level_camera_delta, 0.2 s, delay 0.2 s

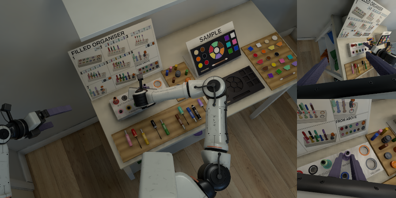R -29 1223 560, 3 83 56, 100 0 -6, 25. L -373 1022 344, 46 74 49, 71 -64 30, 128. Base. Camera 1284, -1 92 38, 100 1 0

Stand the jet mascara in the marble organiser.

R501485488499499500508
